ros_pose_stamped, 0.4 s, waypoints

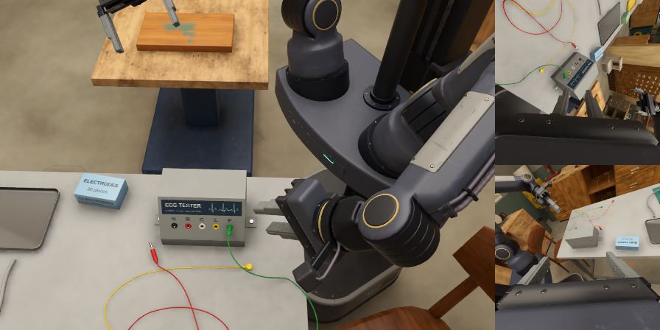R 464 -202 266, 9 85 -52, 89 -31 -35, 110. L 464 223 192, 27 -70 -66, 18 -64 75, 30. Camera 672 493 761, -33 -52 -79, -85 53 0
right_pose: {position: {x: 0.4642, y: -0.2017, z: 0.2662}, orientation: {x: -0.757, y: -0.436, z: -0.286, w: 0.395}}
right_gripper: {position: 0.1100}
left_pose: {position: {x: 0.4637, y: 0.2230, z: 0.1918}, orientation: {x: 0.900, y: 0.142, z: 0.087, w: 0.402}}
left_gripper: {position: 0.0298}

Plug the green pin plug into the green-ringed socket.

finished: true
